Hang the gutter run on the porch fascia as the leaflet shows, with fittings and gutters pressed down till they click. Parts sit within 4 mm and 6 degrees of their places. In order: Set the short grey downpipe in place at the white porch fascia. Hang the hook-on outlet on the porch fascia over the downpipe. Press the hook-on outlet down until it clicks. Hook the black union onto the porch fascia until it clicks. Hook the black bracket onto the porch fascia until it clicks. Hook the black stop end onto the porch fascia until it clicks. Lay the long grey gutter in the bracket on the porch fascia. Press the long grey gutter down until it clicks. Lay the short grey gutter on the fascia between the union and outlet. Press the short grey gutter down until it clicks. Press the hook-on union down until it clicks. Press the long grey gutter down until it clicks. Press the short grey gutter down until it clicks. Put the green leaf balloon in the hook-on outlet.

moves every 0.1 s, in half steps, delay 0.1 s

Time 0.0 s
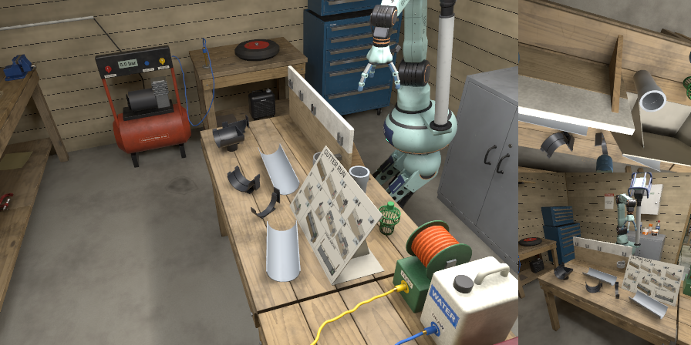C536 R605661614500600500501500400142t500418647i571541647m429541647e654588686

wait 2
B500498500
B500495500
B501493500
B501491501
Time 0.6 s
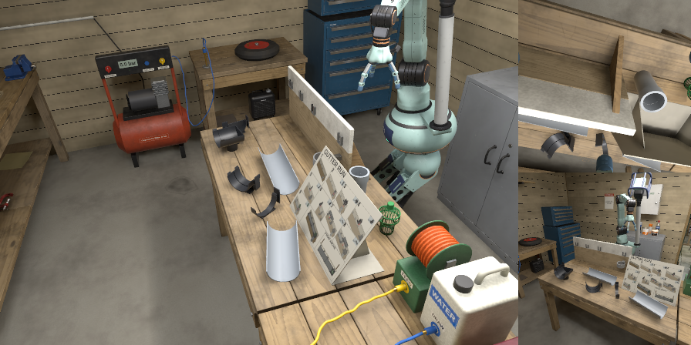C536 R605661616500600500501500400142t500418647i571541647m429541647e654588687

B501489501
B501486501
B501484500
B501482500
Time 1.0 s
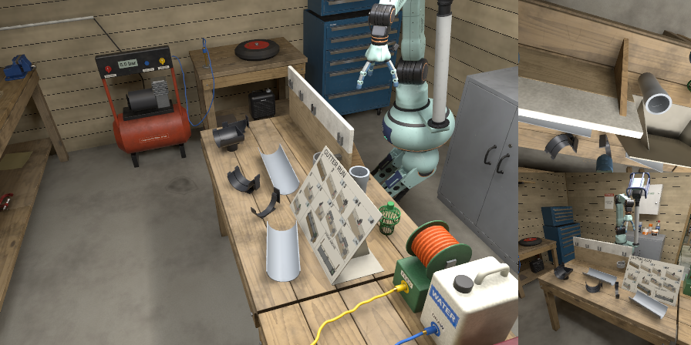C536 R605661622500600500501500400142t500418647i571541647m429541647e653588693

B501481501
B501479501
B501477501
B502475501
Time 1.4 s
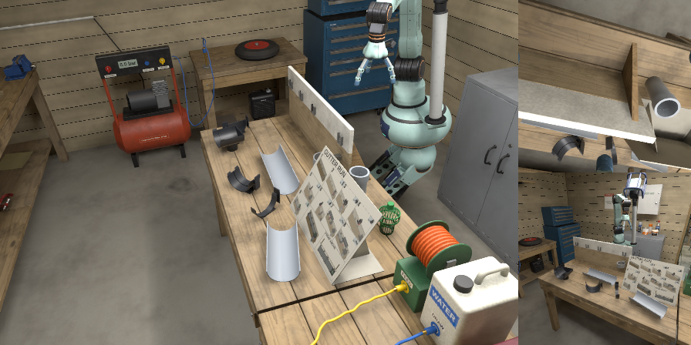C536 R605662630500600500501500400142t500418647i571541647m429541647e653588702

B502473501
B502471501
B502470501
B502468502
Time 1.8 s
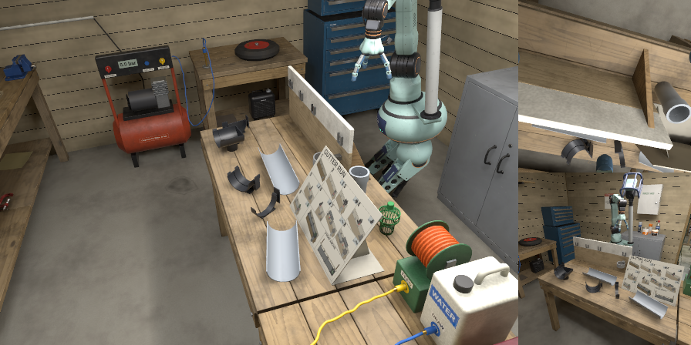C536 R604662643500600500502500400142t500418647i571541647m429541647e652588715

B502467502
B502466502
B502465501
B502464501
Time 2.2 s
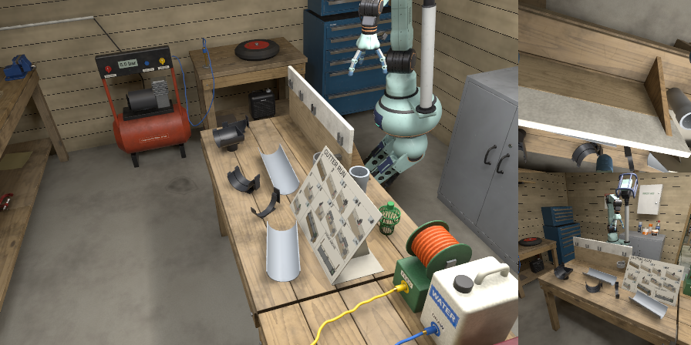C536 R603661657500600500502500400142t500418647i571541647m429541647e650588729

B503463501
B503462502
B503461502
B502461502
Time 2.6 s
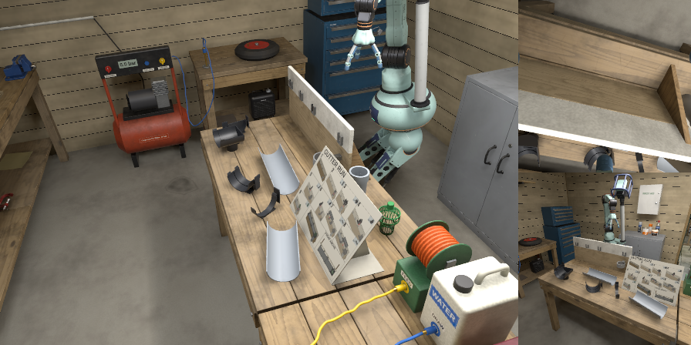C536 R602661674500600500503500400142t500418647i571541647m429541647e649588746

B502460502
B503459502
B503459501
B503460501
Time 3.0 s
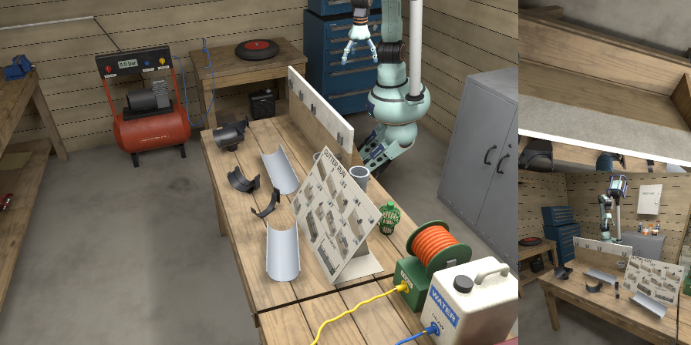C536 R600661691500600500503500400142t500418647i571541647m429541647e647588763

B502460502
B502460502
B503460502
B503460502
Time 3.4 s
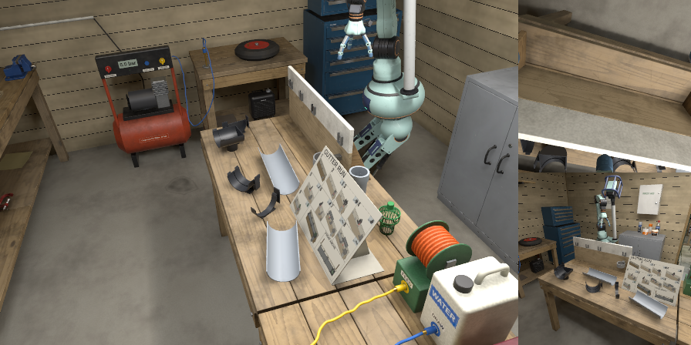C536 R599661708500600500504500400142t500418647i571541647m429541647e645588781

B503460502
B502462501
B502462501
B502463502
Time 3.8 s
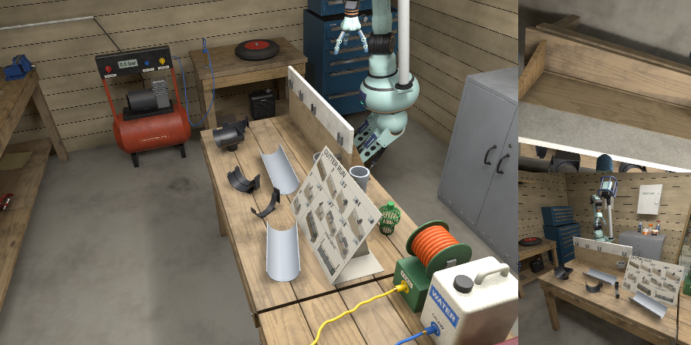C536 R598661725500600500504500400142t500418647i571541647m429541647e644588798

B503465502
B503466501
B502468501
B502469501
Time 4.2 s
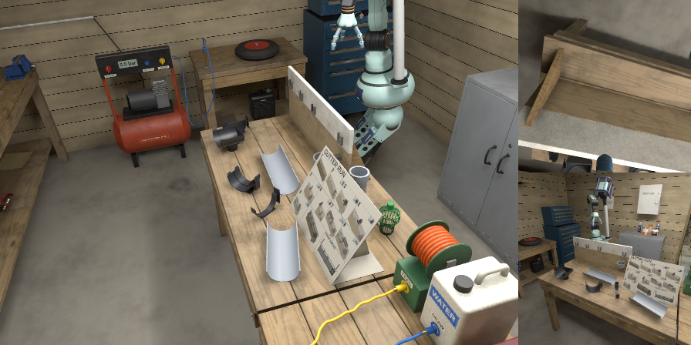C536 R596661740500600500505500400142t500418647i571541647m429541647e642588813

B502469502
B502470502
B502473501
B501475501
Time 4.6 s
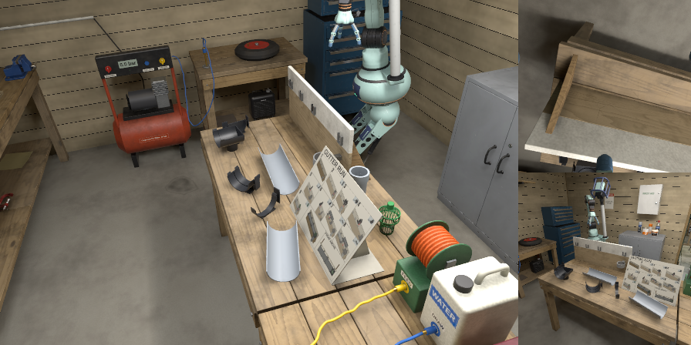C536 R595661753500600500505500400142t500418647i571541647m429541647e640588825

B501477501
B501478501
B502480501
B501482501
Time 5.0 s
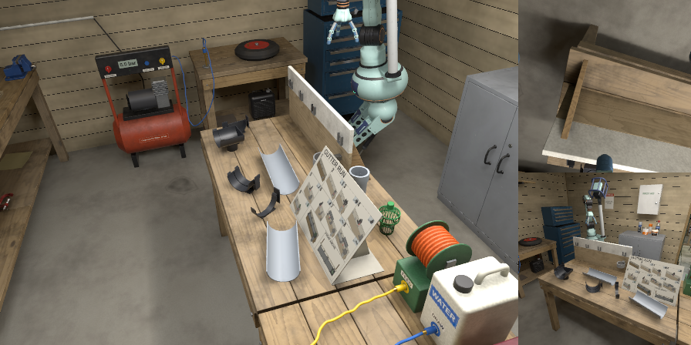C536 R594661762500600500506500400142t500418647i571541647m429541647e639588835

B501484500
B501486500
B501488501
B501491501
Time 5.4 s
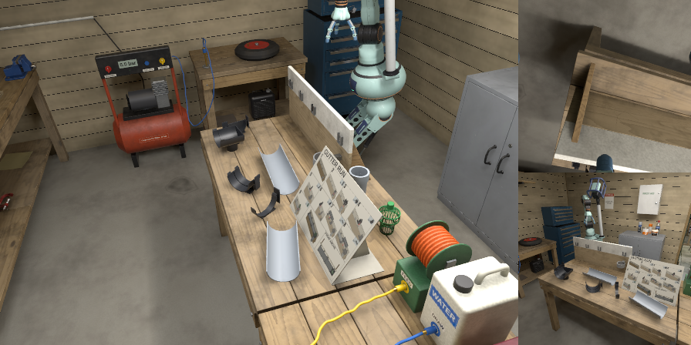C536 R593661768500600500506500400142t500418647i571541647m429541647e638588841

B500493500
B500495500
hold
B501499500
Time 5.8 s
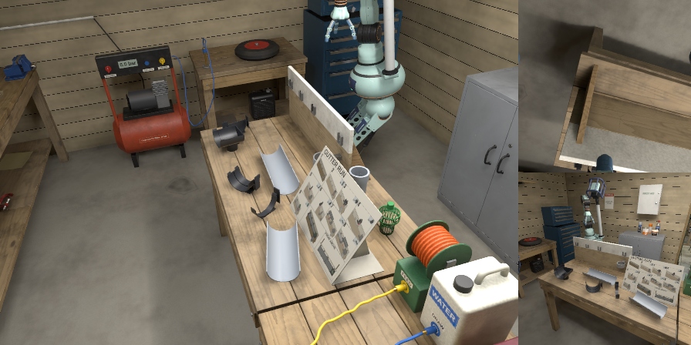C536 R593661770500600500506500400142t500418647i571541647m429541647e638588843

B504499501
B508498502
B512497504
B516496505
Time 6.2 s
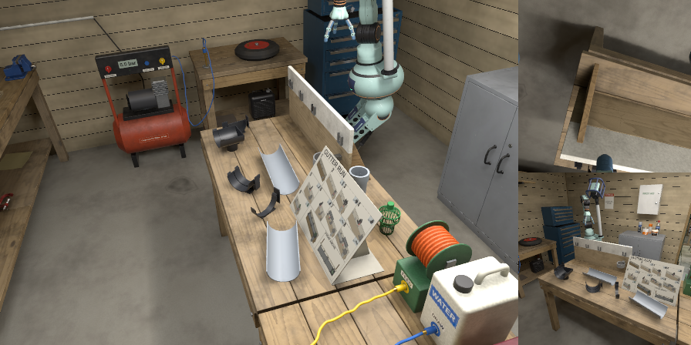C536 R591661770500600500506500400142t500418647i571541647m429541647e635588844

B521494507
B525493508
B529493509
B533492510
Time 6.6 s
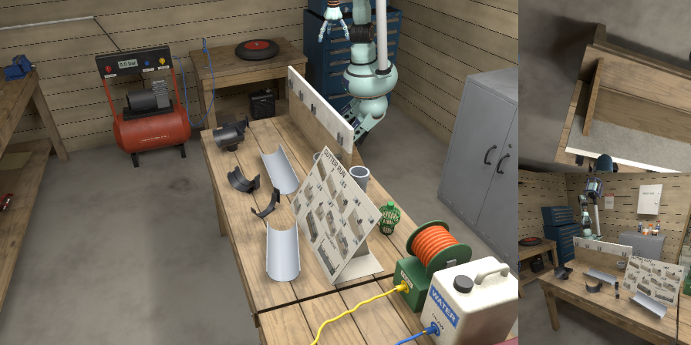C536 R582661771500600500509500400142t500418647i571541647m429541647e624588846

B537491512
B541489513
B544489514
B548488515
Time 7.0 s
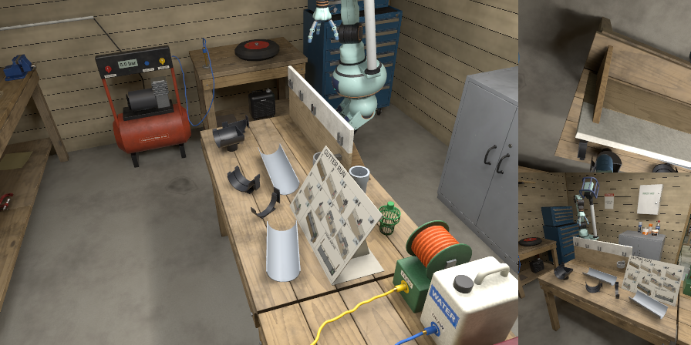C536 R567661772500600500513500401142t500418647i571541647m429541647e607588848

B551487516
B553487517
B557486518
B561485519
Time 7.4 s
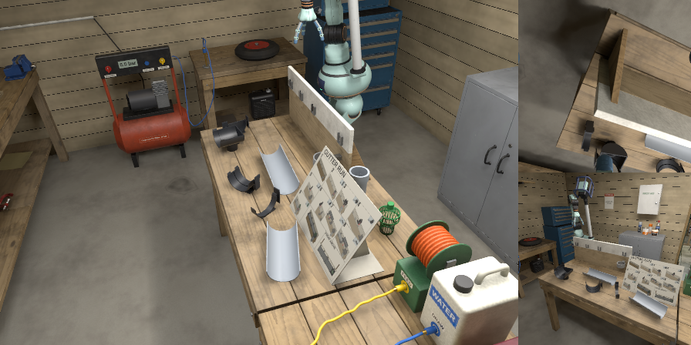C536 R547661772500600500518500402142t500418647i571541647m429541647e583588851

B563485519
B564485520
B566484521
B567484521
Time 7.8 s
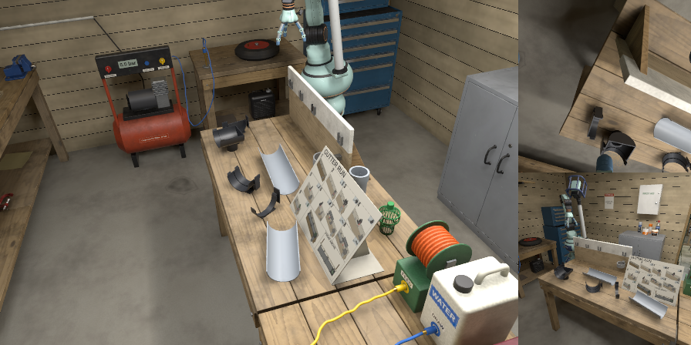C536 R523661771500600500524500403142t500418647i571541647m429541647e554588852

B569483522
B570483522
B572483523
B574483523
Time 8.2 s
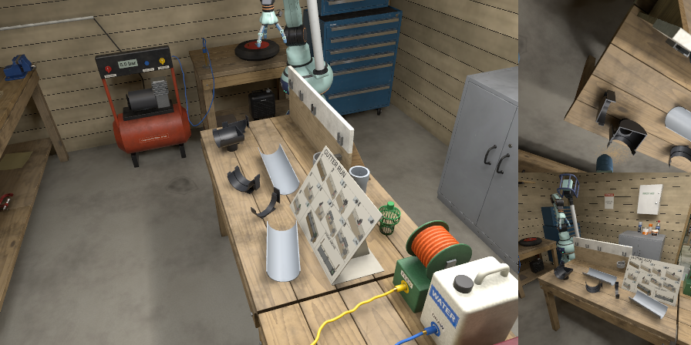C536 R497661769500600500530500405142t500418647i571541647m429541647e522588851

B574482523
B574482523
B573482523
B573482523
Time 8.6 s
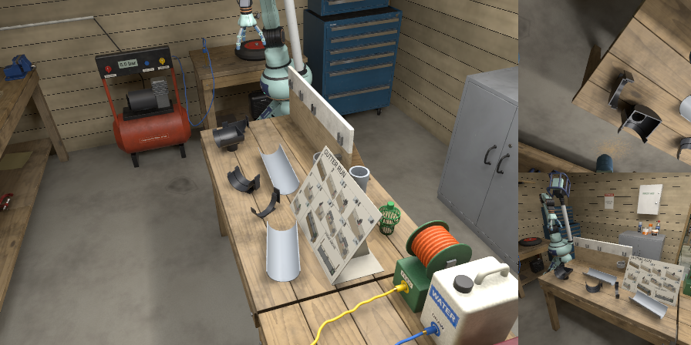C536 R469661764500600500537500407142t500418647i571541647m429541647e489588848

B572483523
B571483523
B571483523
B570483522
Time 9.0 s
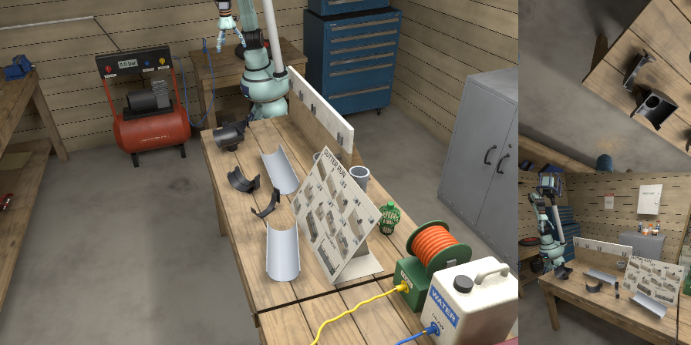C536 R443661757500600500543500410142t500418647i571541647m429541647e457588842

B568484521
B566484520
B564484520
B561485519
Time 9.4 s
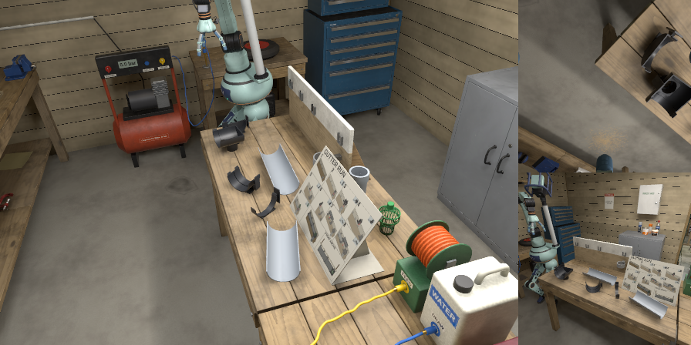C536 R419661750500600500549500413142t500418647i571541647m429541647e428588835

B558486519
B555487518
B553487517
B551487516
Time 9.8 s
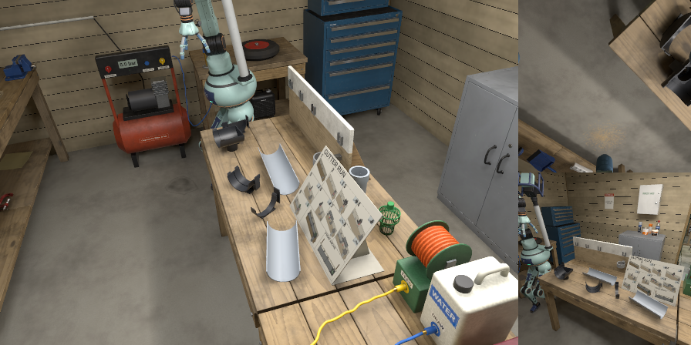C536 R400661742500600500553500415142t500418647i571541647m429541647e403588828

B547488514
B544489513
B540490513
B536491512
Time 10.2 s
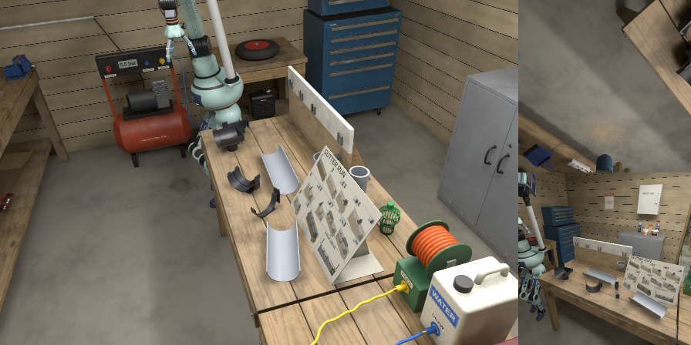C536 R384661735500600500557500418142t500418647i571541647m429541647e384588822

B532492510
B528493508
B524494508
B520495507
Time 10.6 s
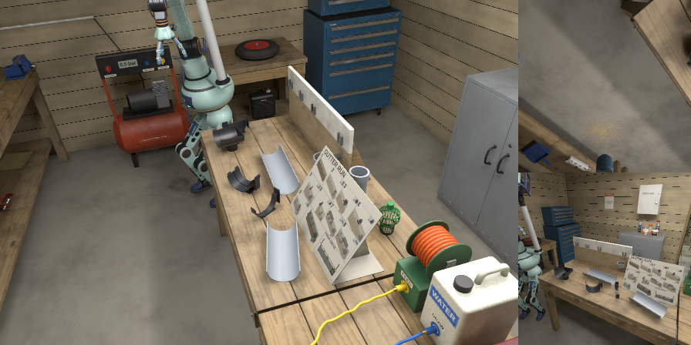C536 R374661730500600500559500419142t500418647i571541647m429541647e372588817

B516496505
B511497503
B507498502
hold
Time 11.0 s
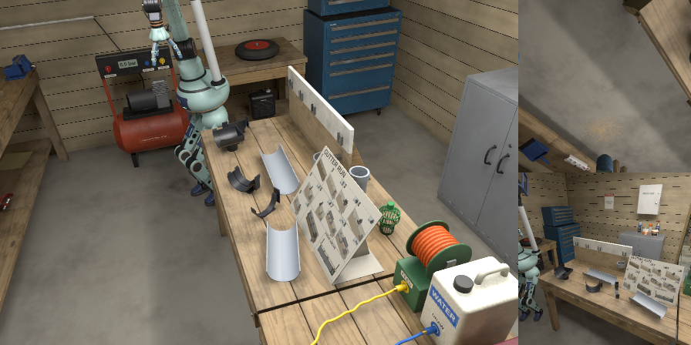C536 R370661728500600500560500420142t500418647i571541647m429541647e367588815

B503500503
B506500507
B512499512
B517499516
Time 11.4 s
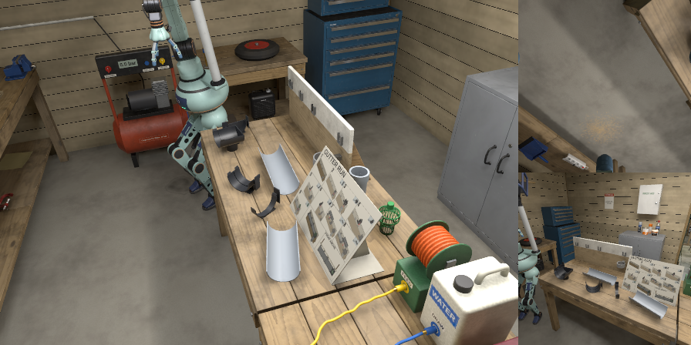C536 R370661727500600500562500421142t500418647i571541647m429541647e365588813

B522499521
B527499526
B531500531
B535500536
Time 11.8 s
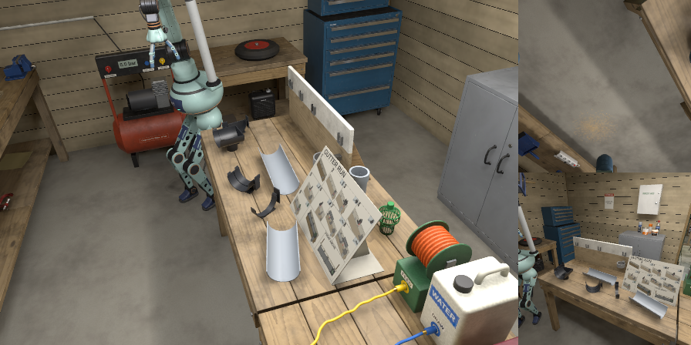C536 R368661721500600500567500426142t500418647i571541647m429541647e356588806

B539499540
B544499544
B548500548
B551500551
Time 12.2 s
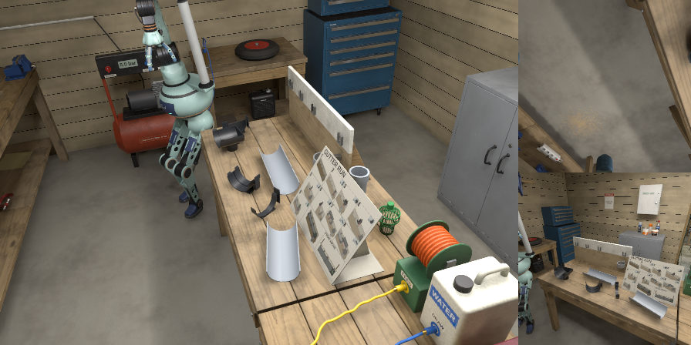C536 R365661709500600500577500436142t500418647i571541647m429541647e343588792

B554500554
B558500558
B561500561
B563500563
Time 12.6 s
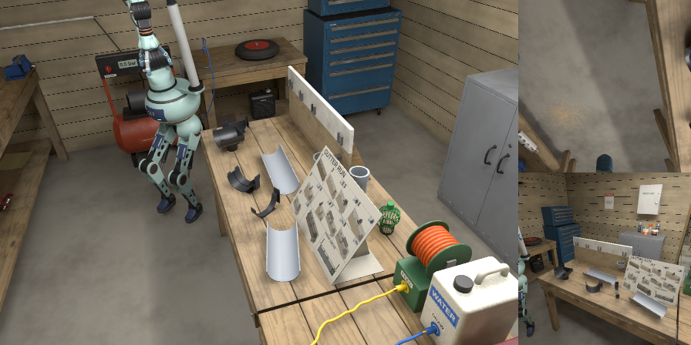C536 R364661694500600500587500450142t500418647i571541647m429541647e327588772

B566501566
B569501569
B571501571
B572501572
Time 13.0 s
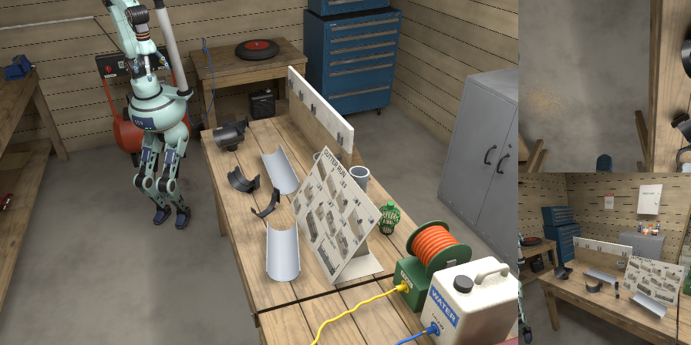C536 R366661676500600500595500469142t500418647i571541647m429541647e315588744

B573501573
B574501574
B575501574
B575502575
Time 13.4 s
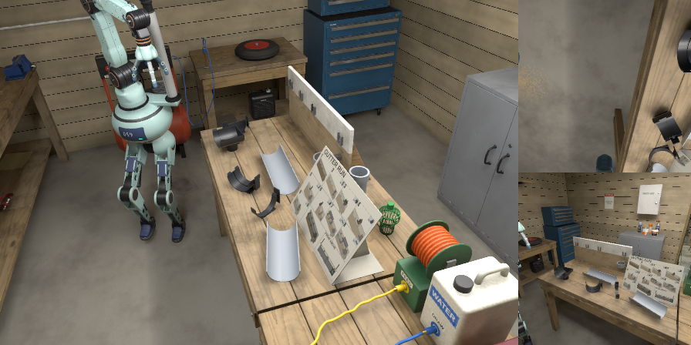C536 R373661657500600500600500491142t500418647i571541647m429541647e307588712

B574502574
B574501574
B573501574
B573501573
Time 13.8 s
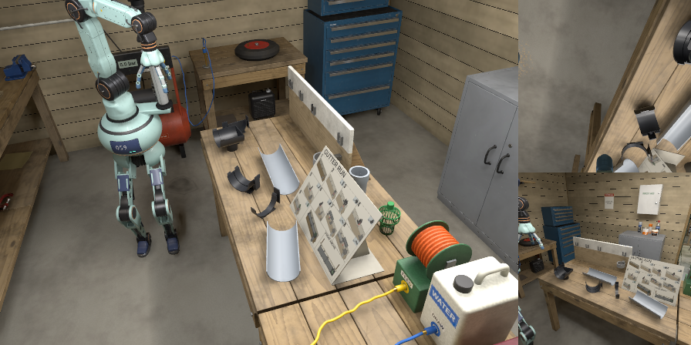C536 R384661640500600500599500513142t500418647i571541647m429541647e307588679

B572501572
B571501571
B567501568
B565501566
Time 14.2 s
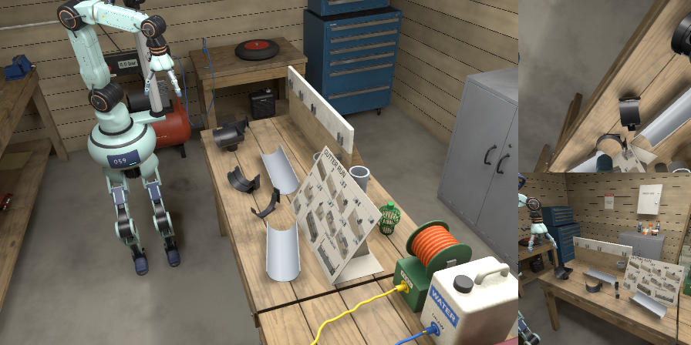C536 R398661626500600500594500534142t500418647i571541647m429541647e314588648

B563500562
B561500560
B557500557
B553500554
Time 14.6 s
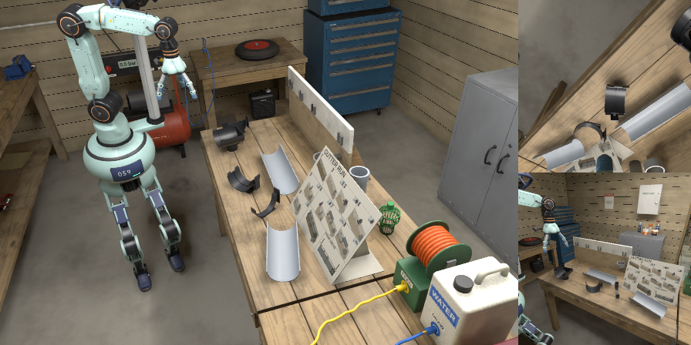C536 R411661617500600500586500551142t500418647i571541647m429541647e325588624

B551500552
B547500547
B544499543
B539499539
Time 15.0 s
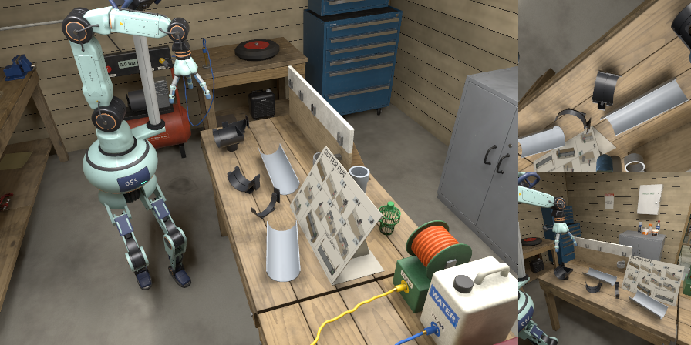C536 R423661612500600500578500563142t500418647i571541647m429541647e337588606

B535499535
B530500530
B525500526
B520499521
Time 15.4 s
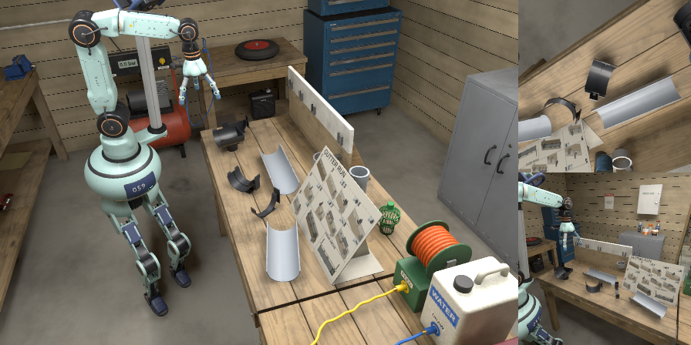C536 R432662610500600500571500570142t500418647i571541647m429541647e346588596

B516499516
B512499511
B507500506
B503500504
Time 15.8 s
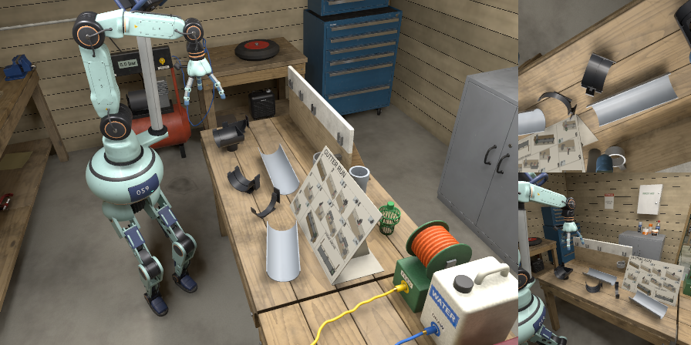C536 R435661609500600500569500573142t500418647i571541647m429541647e350588592

B502499507
B506496515
B510494525
B515492534
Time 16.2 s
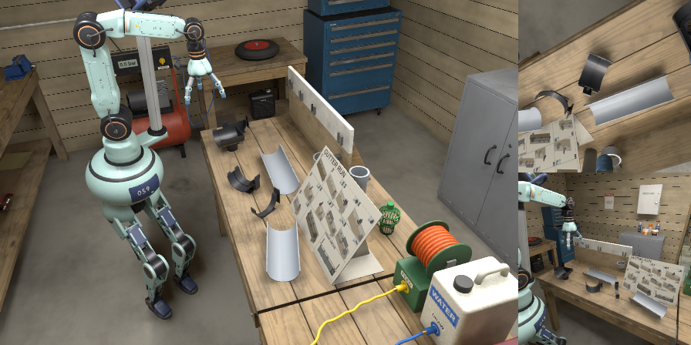C536 R435661611500600500565500576142t500418647i571541647m429541647e351588589

B518491542
B521490550
B524489558
B527487564
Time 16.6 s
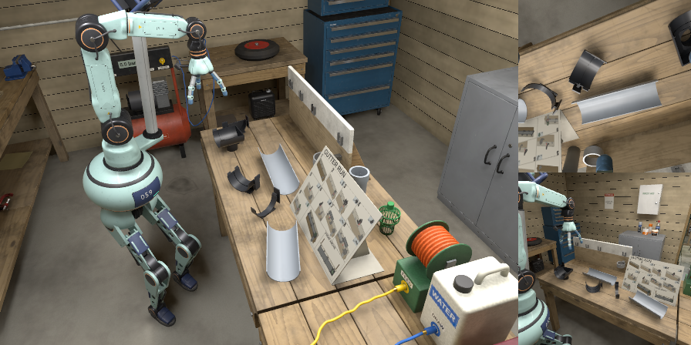C536 R435661614500600500554500584142t500418647i571541647m429541647e356588580

B529486569
B531485573
B533485577
B534485580
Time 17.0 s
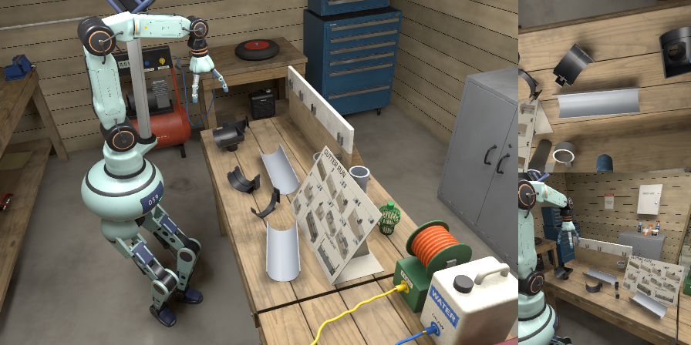C536 R436661619500600500534500594142t500418647i571541647m429541647e366588569

B534484582
B534484581
B534484580
B533485579
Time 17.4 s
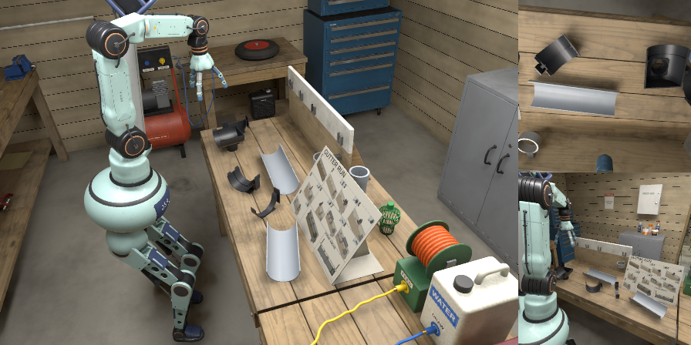C536 R435661624500600500510500599142t500418647i571541647m429541647e379588559

B532485577
B530486572
B528487567
B526488561
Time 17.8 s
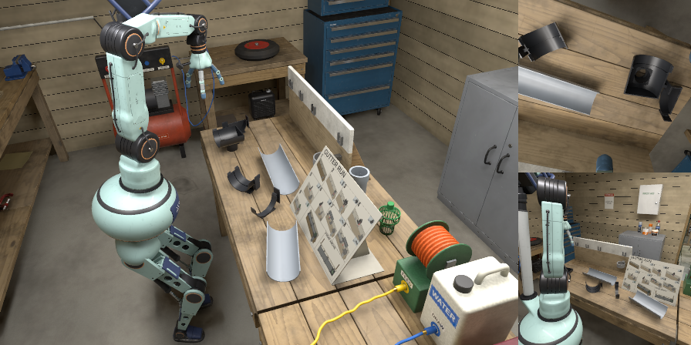C536 R433661629500600500488500599142t500418647i571541647m429541647e392588553

B523489554
B520490547
B516491539
B512493531
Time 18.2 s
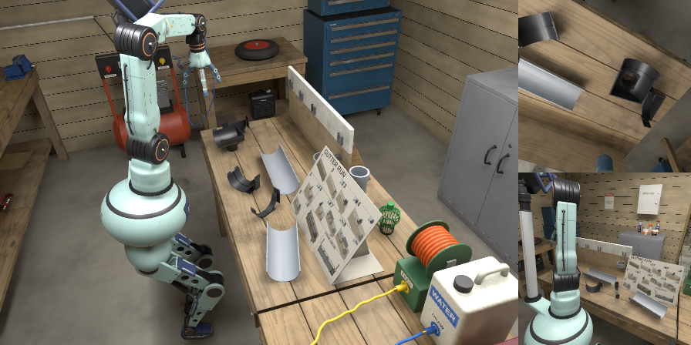C536 R431661632500600500474500596142t500418647i571541647m429541647e402588550

B509496522
B505498512
hold
hold
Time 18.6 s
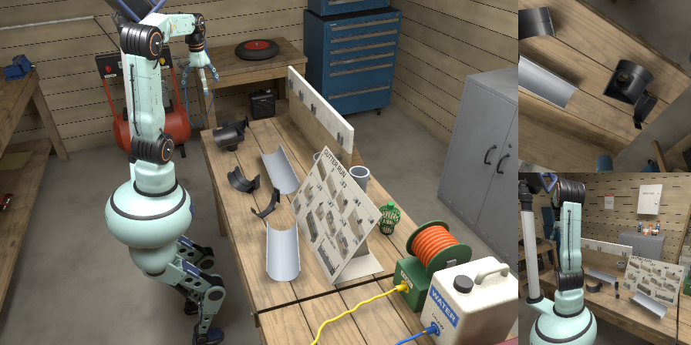C536 R430662633500600500469500595142t500418647i571541647m429541647e405588550

hold
hold
hold
R526502485501510498500t500509500i492495500m508495500
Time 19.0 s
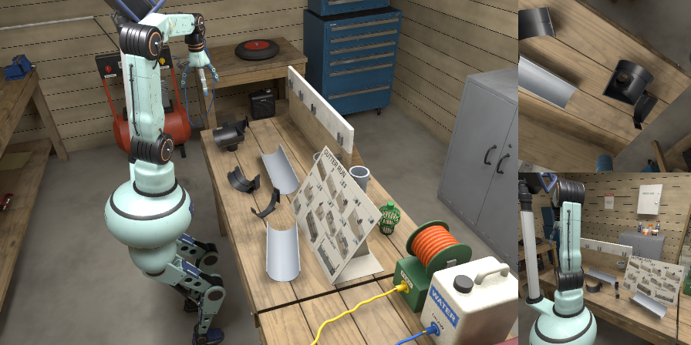C536 R430661632500600500469500595142t500418647i571541647m429541647e405588550

R555506469500520497500t500512500i490494500m510494500
R578508455501526496500t500511500i490495500m510495500
R591508448502532494500t500508499i491495499m509495499
R596508444502534494500t500506500i491495500m509495500
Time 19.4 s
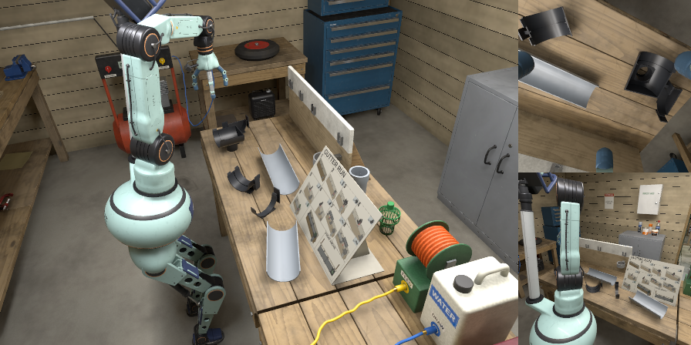C536 R446663624502600501488500599120t500432647i559534647m441534647e403588548

R597508445500534493500t500505500i491495500m509495500
R597510445500534493500t500506500i496498500m504498500
R597510445502534494500t500507500i497498500m503498500
R597510445503534492500t500501500i494496500m506496500
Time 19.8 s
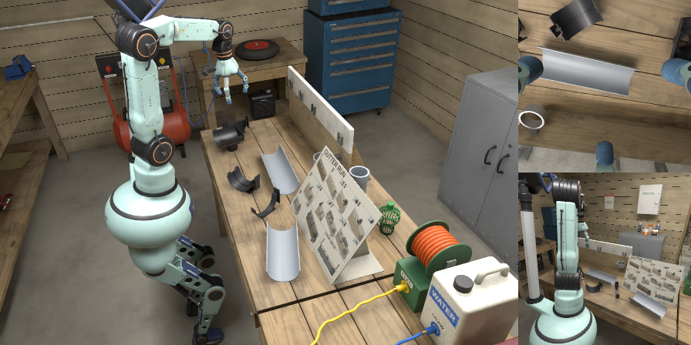C536 R466665612506600501513498599103t500439647i551530647m449530647e403588550

R597508445503534492500t500514500i475485497m525486497
R595508446502534494500t500502500i500500499m500500499
R597510445502534494500i506504500m494503500
R597510445503534492500m487507501
